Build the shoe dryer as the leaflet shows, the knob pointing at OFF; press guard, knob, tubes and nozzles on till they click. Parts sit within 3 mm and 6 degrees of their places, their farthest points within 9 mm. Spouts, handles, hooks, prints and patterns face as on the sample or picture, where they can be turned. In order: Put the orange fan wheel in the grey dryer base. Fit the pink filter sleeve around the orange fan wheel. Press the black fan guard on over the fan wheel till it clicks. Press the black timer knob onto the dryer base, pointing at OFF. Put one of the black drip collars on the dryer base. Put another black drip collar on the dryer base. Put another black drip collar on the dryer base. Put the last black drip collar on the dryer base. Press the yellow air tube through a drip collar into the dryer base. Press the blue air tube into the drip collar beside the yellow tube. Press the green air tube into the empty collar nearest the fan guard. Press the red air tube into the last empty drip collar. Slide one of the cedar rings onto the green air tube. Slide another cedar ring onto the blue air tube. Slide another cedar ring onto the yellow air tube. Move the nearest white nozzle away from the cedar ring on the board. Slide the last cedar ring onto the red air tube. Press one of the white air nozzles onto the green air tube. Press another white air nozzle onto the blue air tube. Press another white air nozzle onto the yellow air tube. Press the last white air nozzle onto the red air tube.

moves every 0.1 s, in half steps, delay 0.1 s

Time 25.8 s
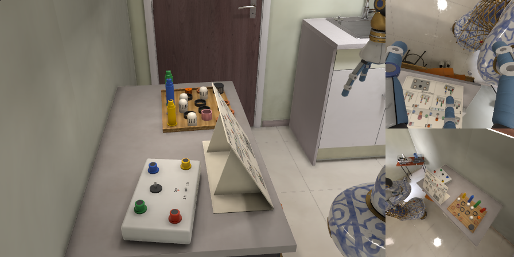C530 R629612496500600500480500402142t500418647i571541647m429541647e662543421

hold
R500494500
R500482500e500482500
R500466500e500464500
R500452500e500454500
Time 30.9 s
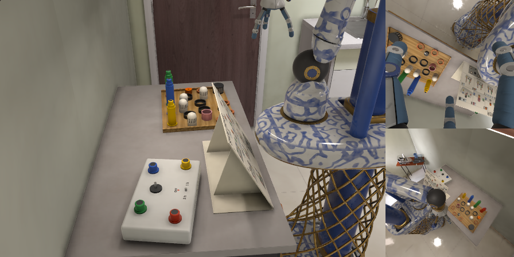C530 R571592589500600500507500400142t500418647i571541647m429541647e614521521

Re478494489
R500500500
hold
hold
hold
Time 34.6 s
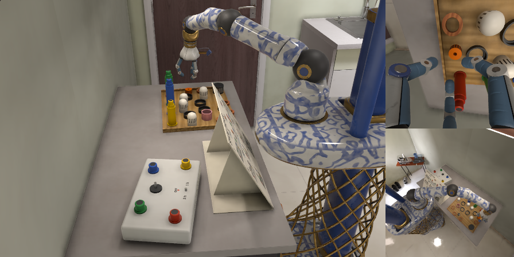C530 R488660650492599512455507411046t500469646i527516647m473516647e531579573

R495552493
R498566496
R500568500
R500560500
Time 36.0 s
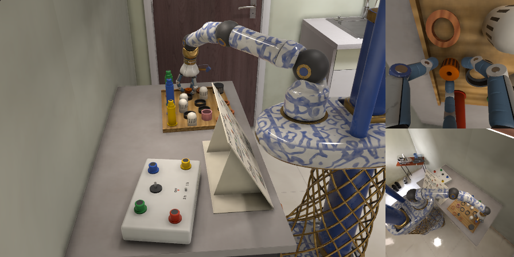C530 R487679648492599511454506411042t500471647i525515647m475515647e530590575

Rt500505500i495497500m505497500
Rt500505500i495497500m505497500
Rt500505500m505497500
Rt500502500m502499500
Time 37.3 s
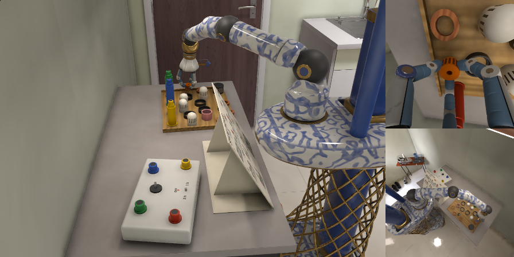C530 R487670648491599511454506411027t500478646i519511646m482510646e530583573

R494402453e494422448
R492408438499498498500
R491422426
R491434413
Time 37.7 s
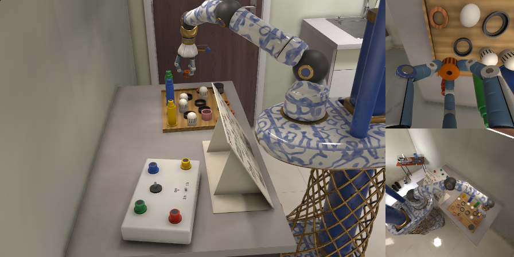C530 R486651639491599511455506411027t500478646i519511646m482510646e529567563

R490446405
R489456399497498499500
R488466397e506448420
R487476393
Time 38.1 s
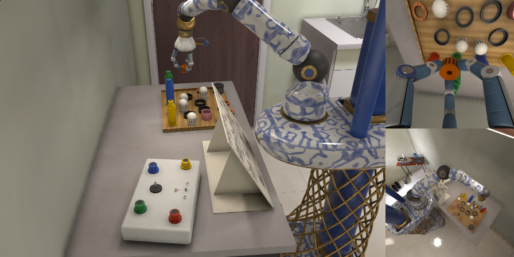C530 R484638619491599511456506410027t500478646i519511646m482510646e530552546

R486484391
R488488390i487491494m513494494
R488492390497498499500
R485498389e517476435
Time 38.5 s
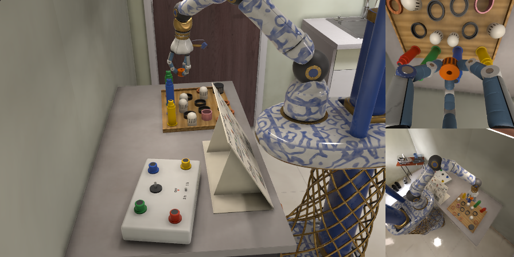C530 R482634596491599511456506410027t500478646i519511646m482510646e534542530

R486502391e515482436
R488504390499498498500e516486439
R488506390
R489510392
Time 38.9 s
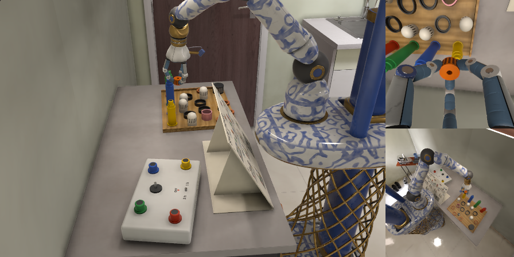C530 R479634573492599510457506410027t500478646i519511646m482511646e538537516

R487512393497498499500
R487512393
R487514393e511502448
R488516390e509506447
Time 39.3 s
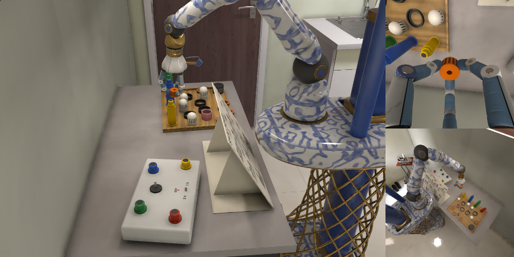C530 R477637550492599510458505409027t500478646i519511646m482511646e542535506

R488516390497498499500e508506451
R489516394e507508454
R488516395
R488516390
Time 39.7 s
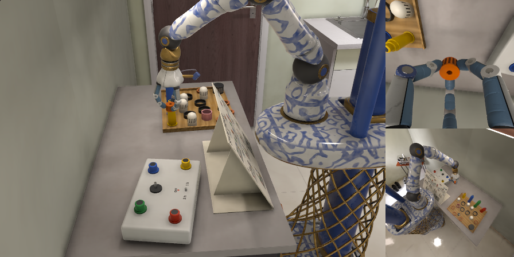C530 R474640527493599509459505409027t500478646i519511646m482511646e544537494

R488516390
R487516393499498498500
R488518395i486492493m511493495e502526452
R487518393498498501500e504528451
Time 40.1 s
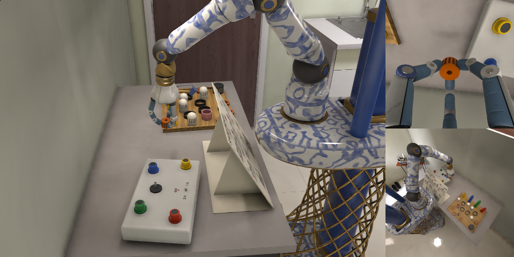C530 R472644503494599509459506409027t500478646i519511646m482511646e545540485

R489518392e503530454
R487520393e500532457
R488522395e497536456
R489524392e497540456
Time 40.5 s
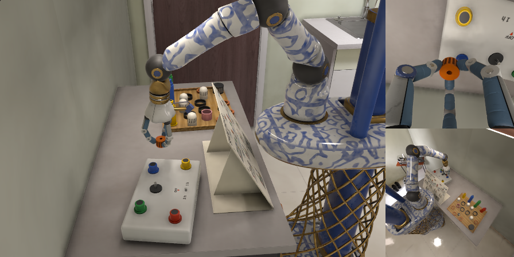C530 R470648480494599509460505408027t500478646i519511646m482510646e545547474

R489524399498498501500e495542461
R489526409e493544466
R492524432
R495522457
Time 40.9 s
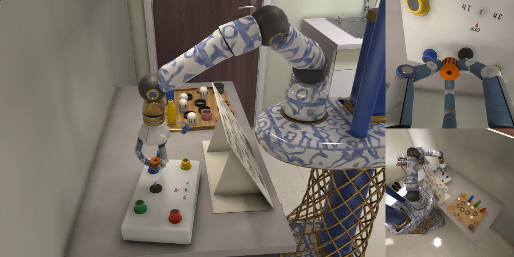C530 R468653459494599508461505408027t500478646i519511646m482510646e544556465

R498516479
hold
R500502500
Ri487491493m512494494
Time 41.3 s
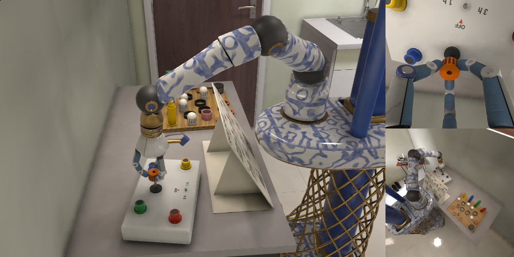C530 R467657453494599508461505408027t500478646i519511646m482510646e543560463

hold
R500504500497500499500
R500512500495502498500
R501520502494502496500
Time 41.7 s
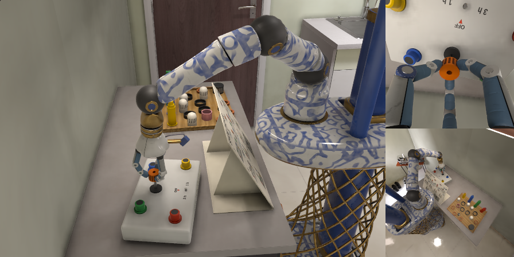C530 R467657453494600507461504408027t500478646i519510646m482510646e543560463

R501520502
R500520500
R500524500
R500524500
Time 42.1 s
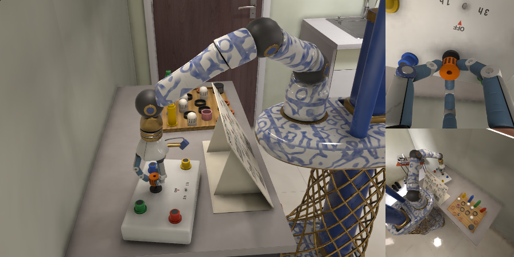C530 R467662453496600505460503408027t500478646i519510646m482510646e541562464

R500520500
R500512500
hold
hold
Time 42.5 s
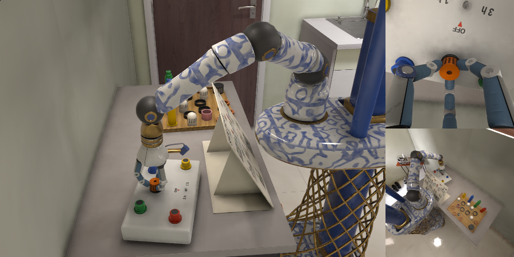C530 R467666453496600505460503408027t500478646i519510646m482510646e540564464

hold
Rt500505498i493495497m506497498
Rt500501500i499500500m501500500
Rt500499500i501500500m499500500
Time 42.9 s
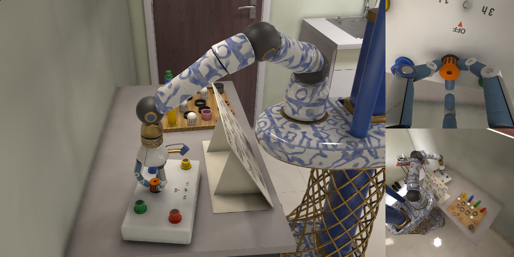C530 R467666453496600505460503408028t500478646i519511646m482511646e540564464

Rt500498500i501501500m499501500
Rt500498500i502501500m498501500
Rt500497500i502501500m498501500
Rt500492500i508505500m492505500
Rt500490500i510506500m490506500
Rt500491500
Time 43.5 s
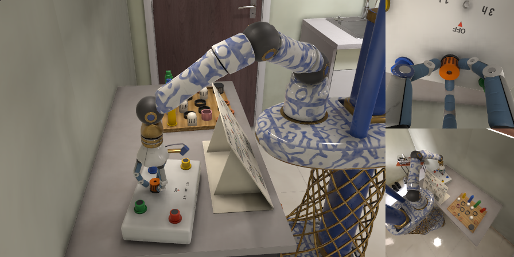C530 R467666453496600505460503408036t500473647i523513647m478513647e540564464

hold
hold
Rm499501500
R500492500
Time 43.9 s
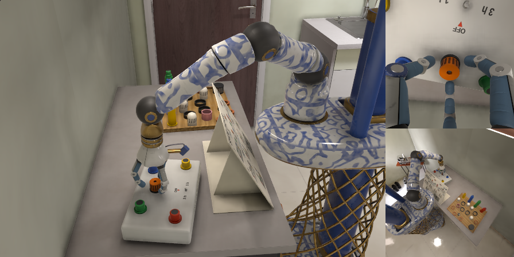C530 R467666453496600505460503408055t500464647i531518647m470518647e540564464

R500478500
R502456504
R501432508e516468508
R503418524499502498500e522456517
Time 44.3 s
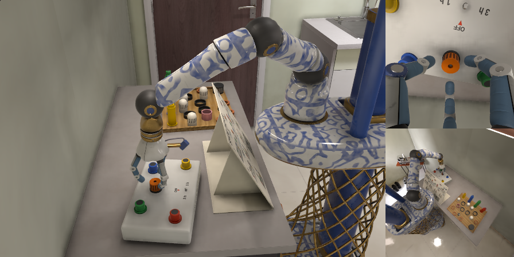C530 R467659453496600505460502408056t500464647i531518647m469518647e541561465

R507416549499506498500e520448529
R510428573499508498500e519446536
R513444590500510500500e518450538
R513462601500514500500e512456540
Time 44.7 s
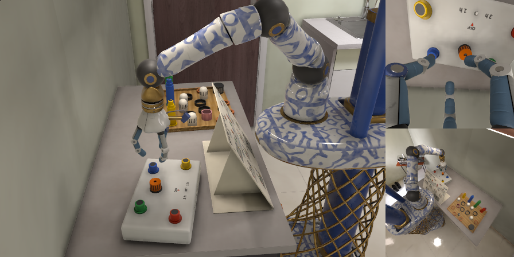C530 R469643465496600504456502410056t500464647i531518647m469518647e545551470

R515476606499518498500e506464541
R516484608497520499500e503470540
R516490608497518499500
R518494607500518500500
